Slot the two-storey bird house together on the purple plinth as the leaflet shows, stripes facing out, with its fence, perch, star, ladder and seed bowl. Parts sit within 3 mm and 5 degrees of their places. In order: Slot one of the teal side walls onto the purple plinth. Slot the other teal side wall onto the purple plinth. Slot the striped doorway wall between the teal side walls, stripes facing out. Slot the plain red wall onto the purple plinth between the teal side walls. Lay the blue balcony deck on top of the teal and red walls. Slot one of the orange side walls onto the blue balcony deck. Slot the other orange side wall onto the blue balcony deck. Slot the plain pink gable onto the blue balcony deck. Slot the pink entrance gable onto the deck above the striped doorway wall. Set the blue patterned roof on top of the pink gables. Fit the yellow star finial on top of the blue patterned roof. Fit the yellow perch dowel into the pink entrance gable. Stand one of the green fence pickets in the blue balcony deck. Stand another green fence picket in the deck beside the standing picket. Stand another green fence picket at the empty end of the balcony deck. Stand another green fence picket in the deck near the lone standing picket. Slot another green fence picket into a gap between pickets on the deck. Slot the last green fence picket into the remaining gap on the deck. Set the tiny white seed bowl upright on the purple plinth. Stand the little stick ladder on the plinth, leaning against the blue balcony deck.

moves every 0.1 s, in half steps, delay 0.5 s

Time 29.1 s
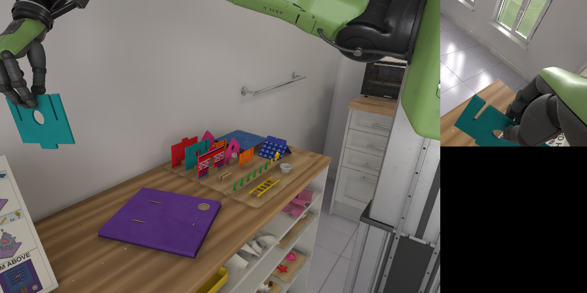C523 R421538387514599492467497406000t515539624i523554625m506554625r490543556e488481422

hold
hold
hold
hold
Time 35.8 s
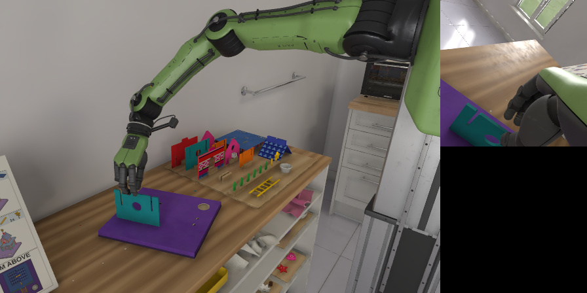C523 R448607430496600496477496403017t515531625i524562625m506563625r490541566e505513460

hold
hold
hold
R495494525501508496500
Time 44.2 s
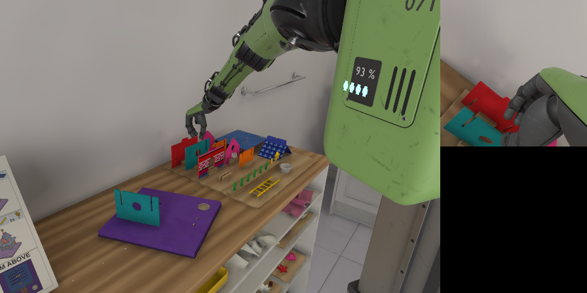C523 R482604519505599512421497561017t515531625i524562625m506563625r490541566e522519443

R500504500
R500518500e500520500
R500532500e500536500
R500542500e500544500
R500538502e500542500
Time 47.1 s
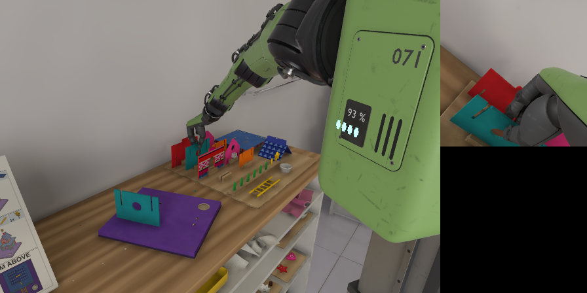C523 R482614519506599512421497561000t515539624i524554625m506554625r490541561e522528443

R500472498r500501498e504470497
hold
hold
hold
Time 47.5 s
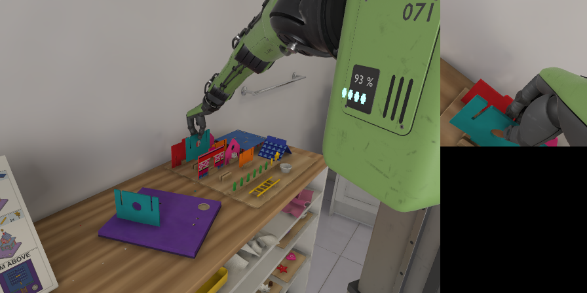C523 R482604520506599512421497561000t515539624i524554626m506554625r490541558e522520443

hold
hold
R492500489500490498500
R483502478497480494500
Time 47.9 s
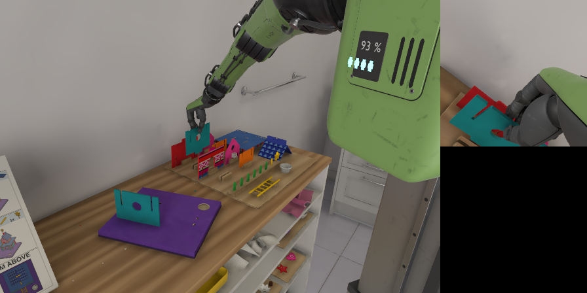C523 R483599519505599512421497561000t515539624i524554626m506554625r490542556e522513443

R473504467497472492500
R471504462497468490500
R470504458495464493500
R472502457495464493500
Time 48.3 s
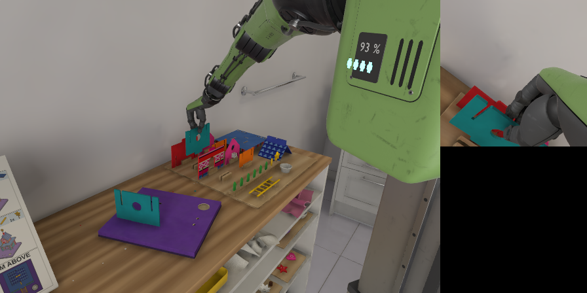C523 R482599519506599512421497561000t515539624i524554626m506554625r490542556e522514443

R472502457497464492500
R474500457497464494500
R474500457497462494500
R476500455497462494500
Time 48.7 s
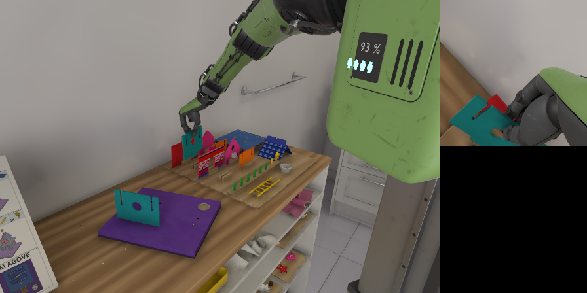C523 R477600512509599512409503542000t515539624i524554626m506554625r490542556e520512443

R478498455497464496500
R478498457496464499500
R480498456496464499500
R480498456496464499500
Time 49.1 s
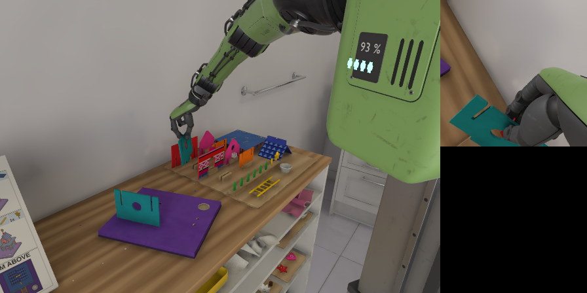C523 R471601503511599512402509516000t515539624i524554626m506554625r490542556e518511443

R482494456498462498500
R484494456498462498500
R484494456496464501500
R484494454496464503500
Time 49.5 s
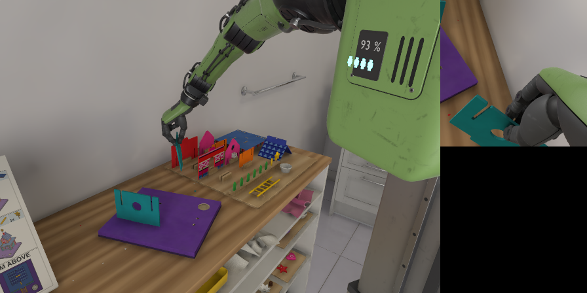C523 R466601494510599513401511488000t515539624i524554626m506554625r490542556e515509443

R486494455496462503500
R488492455496462503500
R488490455495464505500
R490490455495464505500
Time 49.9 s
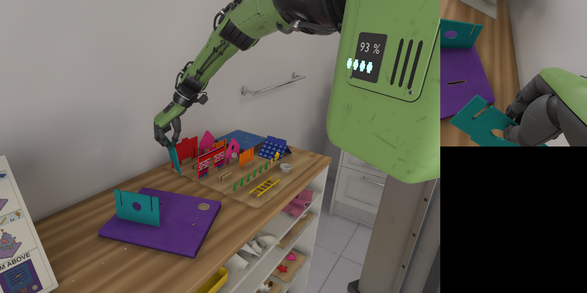C523 R462600485507599513409512460000t515539624i524554626m506554625r490542556e512507443

R492492455495464505500
R492490457495464507500
R492488457495464507500
R492488457495464507500
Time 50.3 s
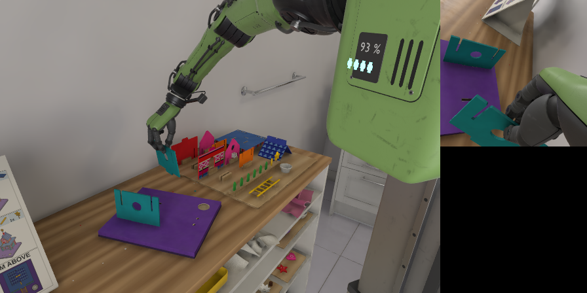C523 R459599475501599512423509436000t515539624i524554626m506554625r490542556e510505442

R494488456493464509500
R494488456493466509500
R497490466495474507500
R499492478497484504500
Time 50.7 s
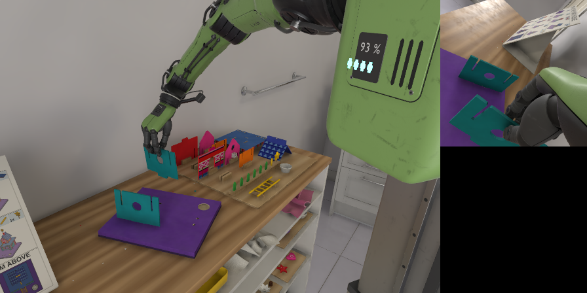C523 R457597465494600507443503418000t515539624i524554626m506554625r490542556e507504442

R500494488496492503500
hold
hold
hold
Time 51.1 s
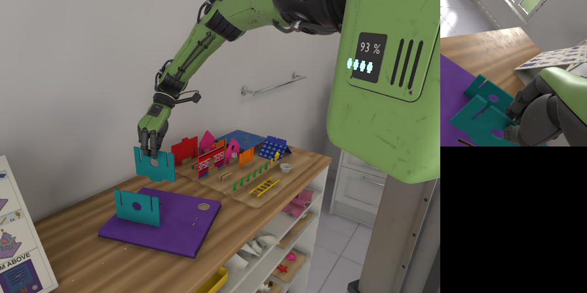C523 R455595456487599501466496406000t515539624i524554626m506554625r490542556e505502441

R500504500
R500518500e500516500
R500534500e500532500
R500546500e500542500
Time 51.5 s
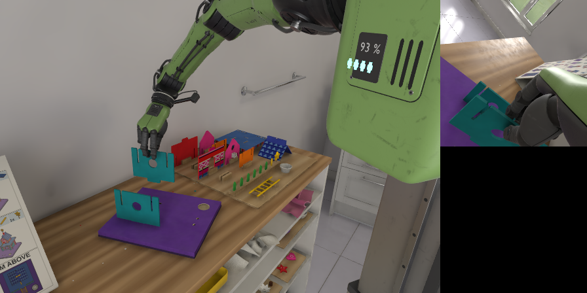C523 R455594454486599498472494404000t515539624i524554626m506554625r490542556e504502441

R498550500e500546500
R498546500e500544500
R498534500e498536500
R500516500
hold
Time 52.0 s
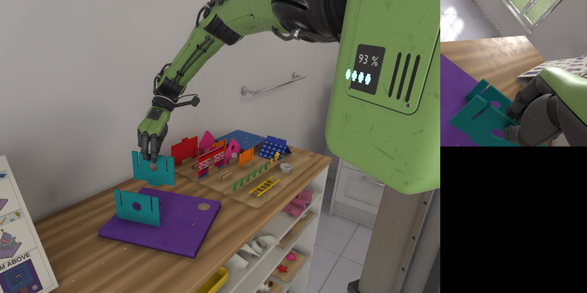C523 R455598454486599498471494404000t515539624i524554626m506554625r490542556e504505441

hold
hold
R500500500
hold
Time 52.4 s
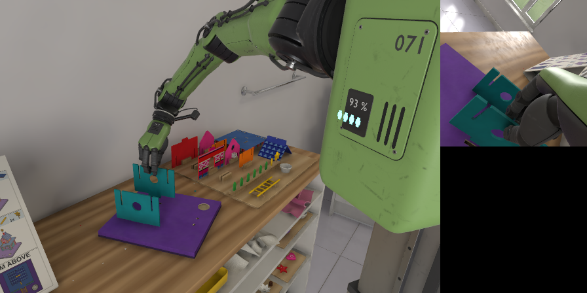C523 R455608454486599498471494404000t515539624i524554626m506554625r490542556e504515441

R500508500e498508500
R500522500e498522500
R500532500e498534500
R498532500t501510497i498493497r500501500e498532500
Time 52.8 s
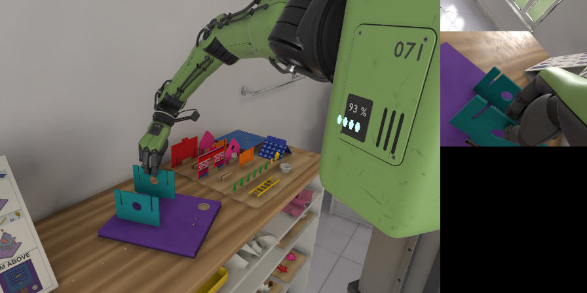C523 R455608454486599498471494404000t515539624i524554626m506554625r490542556e504515441

R498522500e500522500
hold
hold
hold
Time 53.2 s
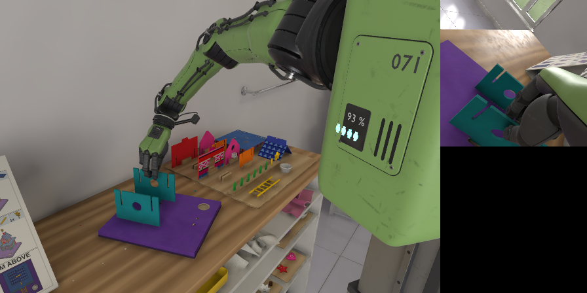C523 R455611454486599498471494404000t515539624i524554626m506554625r490542556e504518441

hold
Rt501508497i499495498m500497499
Rt500503499i500498499m500499499
Rt500499500i500501500m500501500
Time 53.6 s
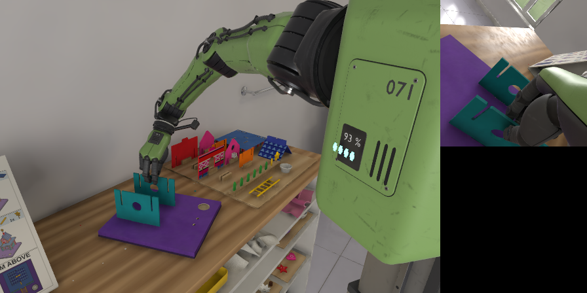C523 R455615454486599498471494404000t514539624i523553625m506554625r490543556e504523441

Rt500498500i500502500m500502500
Rt500497500i500503500m500503500
Rt500496500i500504500m500504500
Rt500494500i500507500m500506500r500498504
Rt501495500i500506500r500499505
Rr500499505
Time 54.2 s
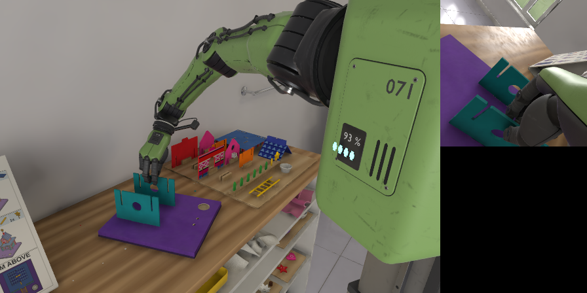C523 R455615454486599498471494404002t514538624i524554625m506555625r490543556e504523441

Ri500502500r500499505
Rm500501500r500499505
Rr500499504
hold
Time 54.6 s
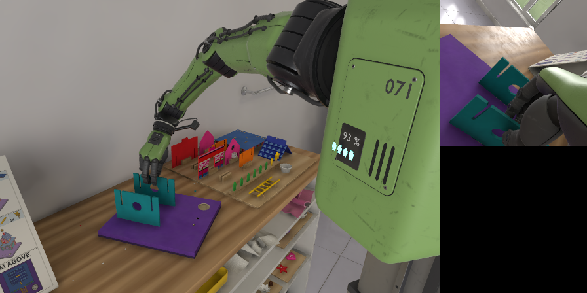C523 R455615454486599498471494404013t514533624i524560625m506561625r490542558e504523441

hold
R500494500e500494500
R500482500e500480500
R500466498e500466500
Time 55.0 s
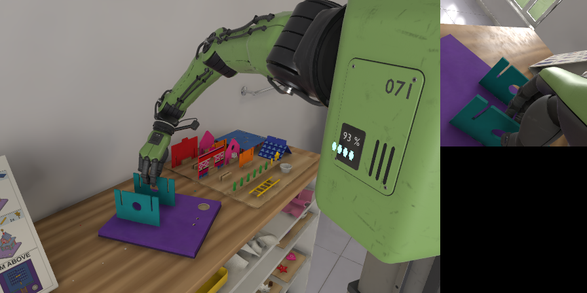C523 R455615454486599498471494404017t515531624i524563625m506563625r490541565e504523441

R502454498e498456500
R502450498e498454500
R502458498e500456500
R502472498e500468500
hold
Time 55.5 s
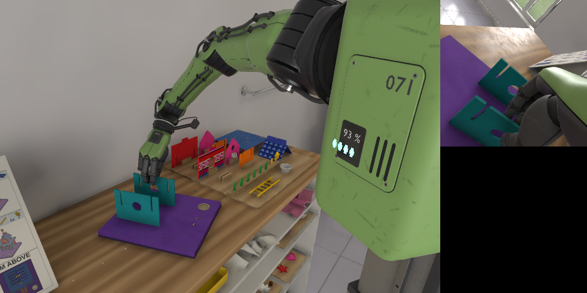C523 R455613454486599498471494404018t515531624i524563625m506563625r490540566e504521441

hold
hold
hold
hold
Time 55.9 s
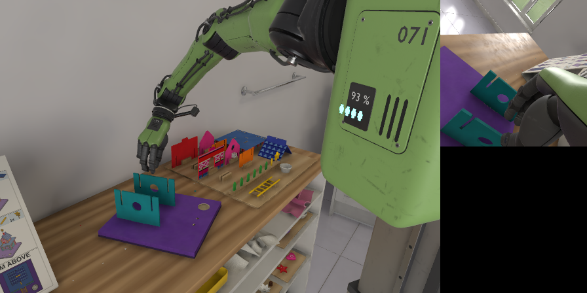C523 R455603454486599498471494404018t515531624i524563625m506563625r490540566e504511441

B500500498
B500500490
B500500477
R502500502 B500500462
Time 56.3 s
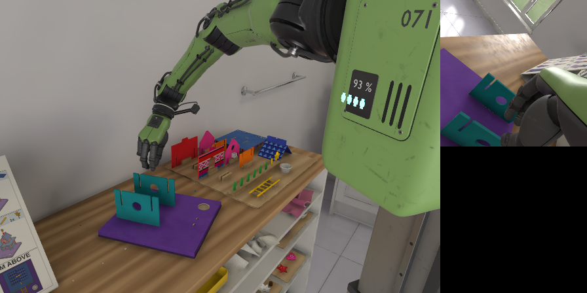C523 R455602454486599498471494404018t515531624i524563625m506563625r490540566e504510441

R504500503 B500500449
B500500438
R504500501 B500500431
B500500427
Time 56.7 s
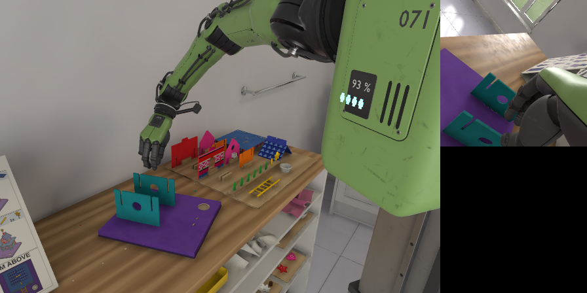C523 R457602456486599498470494405018t515531624i524563625m506563625r490540566e505510442

B500500427
R500498500 B500500429
B500500435
B500500443
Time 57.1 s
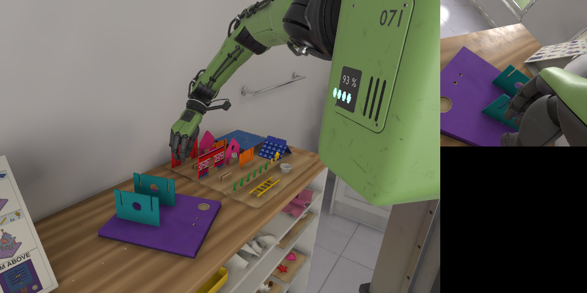C523 R479602472486599501455494411018t515531624i524563625m506563625r490540566e522510449

R498500498 B500500454
R496500499 B500500467
B500500482
R496500499
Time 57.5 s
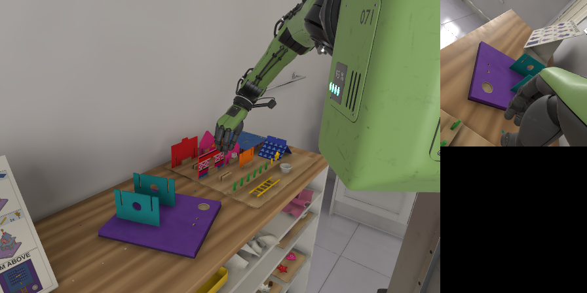C523 R513602487486599504437494423018t515531624i524563625m506563625r490540566e549510456

R494500499
hold
hold
hold
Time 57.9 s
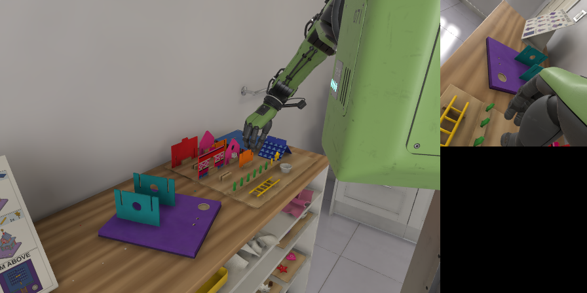C523 R533602492486599505427494432018t515531624i524563625m506563625r490540566e567510457

R492502503499508496500
R485506508499516492500
R476508513501524490500
R472508516500530488500
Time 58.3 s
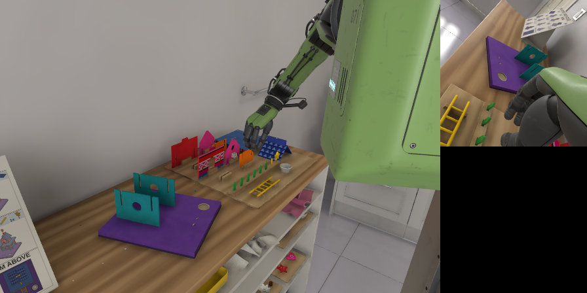C523 R532602492487599505427494432018t515531624i524563625m506563625r490540566e568510457

R470508516498534488500
R470506516499534490500
R468504516501534492500
R470504516501534492500
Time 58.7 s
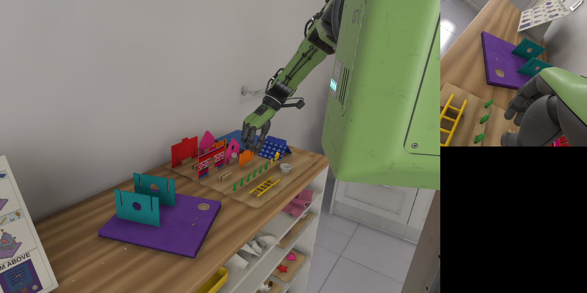C523 R530603493491599506422497438018t515531624i524563625m506563625r490540566e567509457

R470504514499534494500
R468502516501536496500
R468500516501536496500
R468498514500534498500
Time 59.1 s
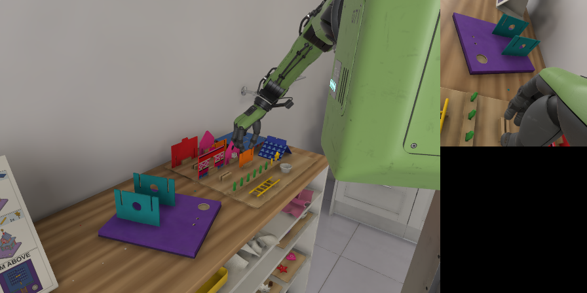C523 R524605497501600507409504459018t515531624i524563625m506563625r490540566e565508457

R468498514500534500500
R468496514502536502500
R468496514500536502500
R468494514501534504500
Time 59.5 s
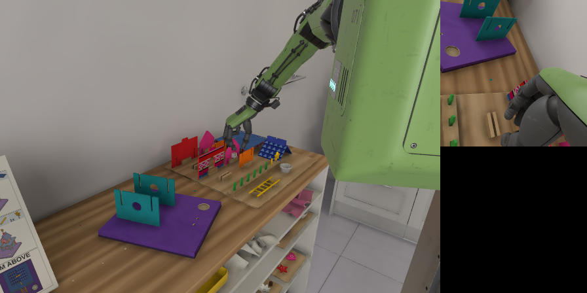C523 R518605500507600506402508484018t515531624i524563625m506563625r490540566e562506458

R468492514501534506500
R468490514501534506500
R469490512503534508500
R469488512503534510500
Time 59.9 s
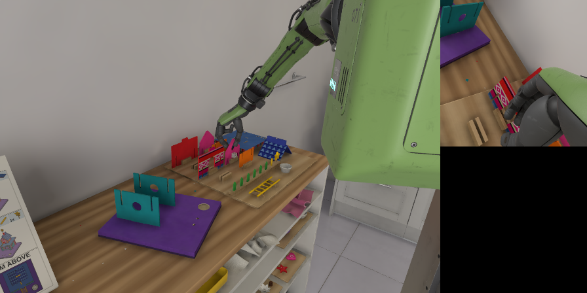C523 R511605503509600504401508511018t515531624i524563625m506563625r490540566e559504458

R469486512501534510500
R470486514501532510500
R477488509501524510500
R485492506501516508500
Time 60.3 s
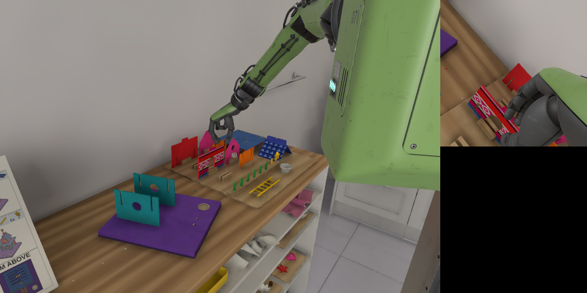C523 R504603506506600502407505536018t515531624i524563625m506563625r490540566e556503459

R494496503
R498498500
hold
hold
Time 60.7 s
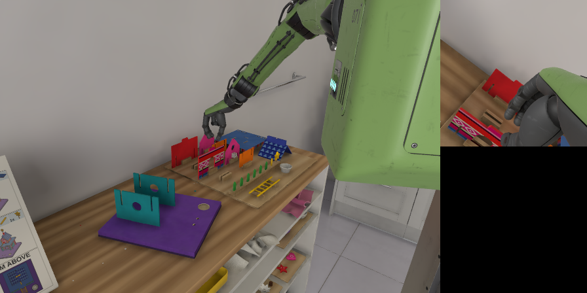C523 R497600509499600502418498557018t515531624i524563625m506563625r490540566e554501459

R500504500
R500518500e498516500
R500532500e498530500
R500536500e498536500
R500528500e500528500
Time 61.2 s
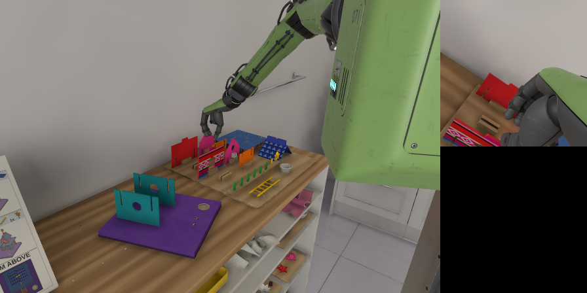C523 R495599510496600503421496561018t515531624i524563625m506563625r490540566e553501459

hold
hold
hold
hold
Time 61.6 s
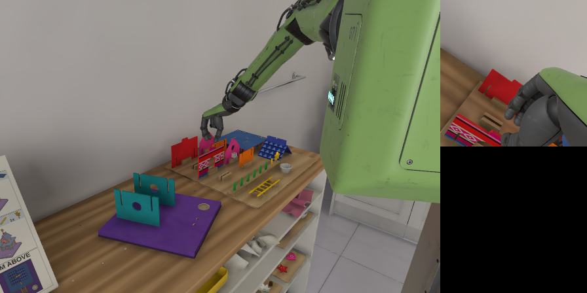C523 R495604509496600503421496561018t515531624i524563625m506563625r490540566e553504459

hold
R500502500
R500512500e498512500
R500528500e498528500
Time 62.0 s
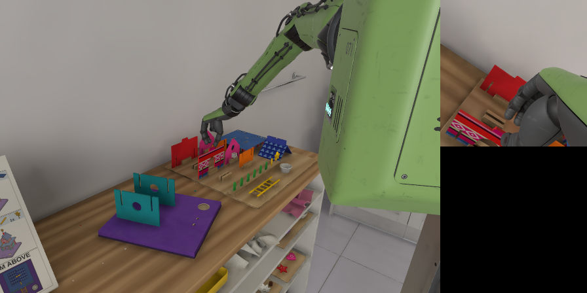C523 R495607510496600503421496561018t515531624i524563625m506563625r490540566e553508459

R498540500e498540500
R498542500e498542500
R498532500e498532500
R500516500
hold
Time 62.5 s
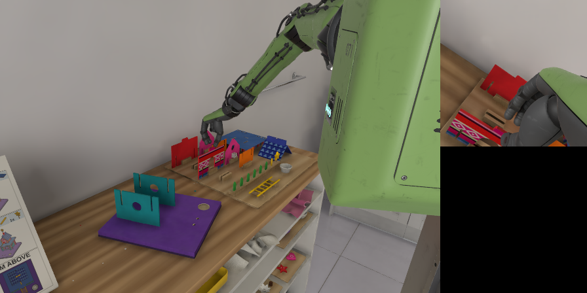C523 R495608510496600503421496561018t515531624i524563625m506563625r490540566e553509459

hold
Rt500503500i500497500m500498500
Rt500504500i500496500m500496500
Rt500504500i500496500
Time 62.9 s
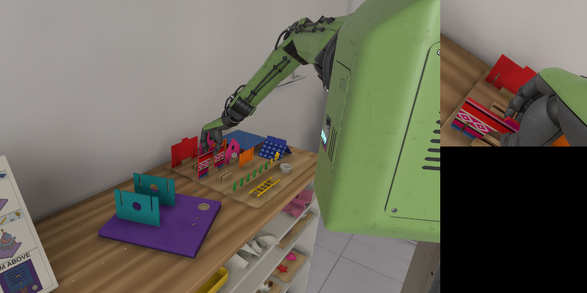C523 R495616510496600502421496561018t515531624i524563625m506563625r490540566e553517459

Rt500504500i500495500m500496500
Rt500504500i500495500m500496500
Rt500504500i500495500m500496500
Rt500504500i500495500m500496500
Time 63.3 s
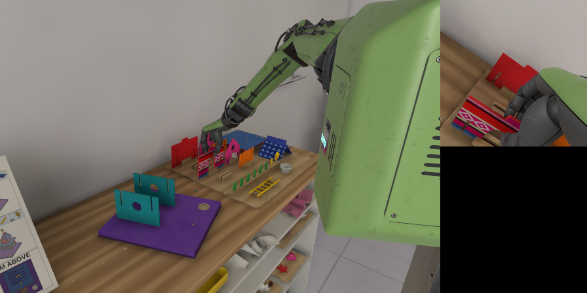C523 R495616510496600503421496561017t515531624i524563625m506563625r490540566e553518459

Rt500504500i500495500m500496500
Rt500499500i500500499m500496501
Rt500503499i499497499m500500499
Rt501509497i499496498m500499498r500500499
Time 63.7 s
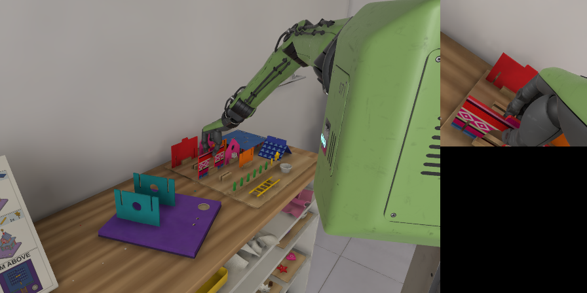C523 R495616510496600503421496561006t515536624i524557625m506558625r490540566e553518459

Rt501514495i499494498m500497497r500500497
hold
Ri498494498m499495498r500500497
Rt501511496r500500497
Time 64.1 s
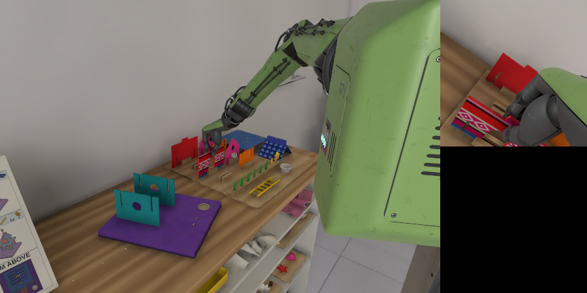C523 R495616510496600503421496561002t515537625i524553626m506554626r490540566e553517459

Ri498493498
Rr500500497
R500498500
R500490500m500496498r500501497e498490500
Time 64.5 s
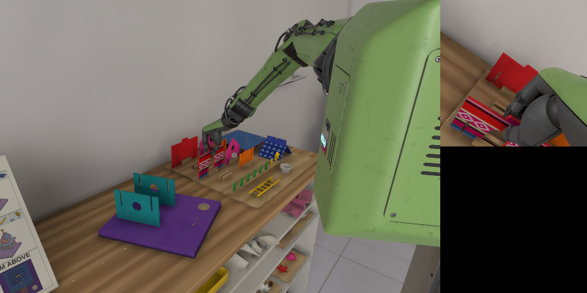C523 R495616510496600502421496561000t515539624i524553626m507554625r490541563e553518459

R500476500e498474500
R500458498e498462500
R501448496r500501498e498456500
R501442496e498454500
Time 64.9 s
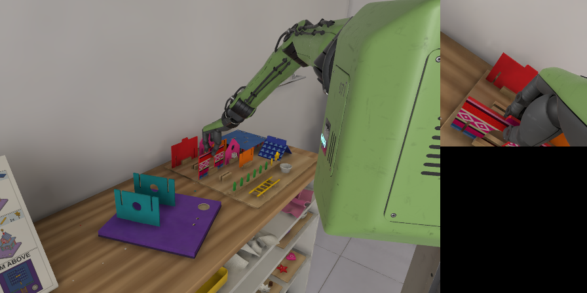C523 R495616510496600503421496561000t515539624i524553626m506554625r490541560e553518459

R502446498e500454500
R503452496e500456500
R503462496e500458500
R503478496e500472500
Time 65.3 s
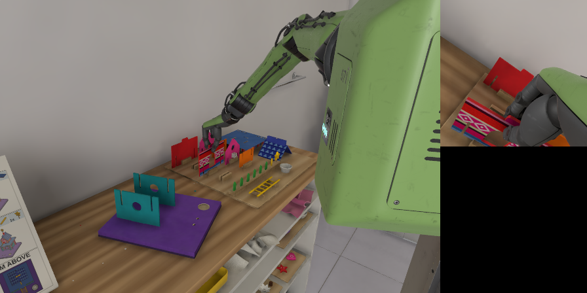C523 R495612510496600502421496561000t515539624i524553626m506554625r490542557e553513459

hold
hold
R498500502
hold
